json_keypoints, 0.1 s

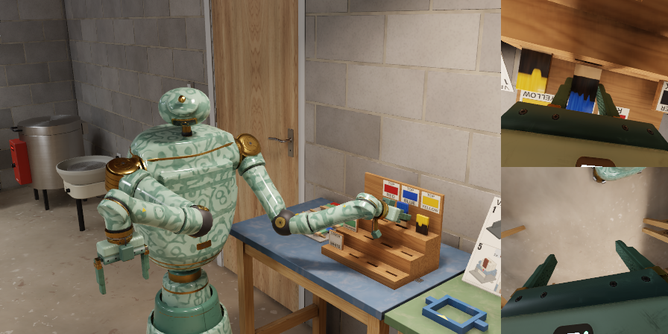R 407 -399 995, 0 0 -100, 0 100 0, 110. L 532 595 955, 2 92 -39, -100 2 0, 44. Base. Camera 1594 -861 1663, -77 57 -29, 60 80 -3
{"right": {"points": [406.8, -398.9, 1114.6, 406.8, -463.9, 994.6, 406.8, -333.9, 994.6]}, "left": {"points": [529.4, 484.0, 1001.2, 499.7, 595.3, 954.6, 563.8, 594.0, 954.8]}, "base": [0.0, 0.0, 0.000]}

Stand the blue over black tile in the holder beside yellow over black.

{"right": {"points": [406.8, -399.2, 1114.5, 406.8, -464.2, 994.5, 406.8, -334.2, 994.5]}, "left": {"points": [529.5, 483.3, 986.2, 504.1, 594.8, 940.7, 559.1, 593.8, 940.7]}}
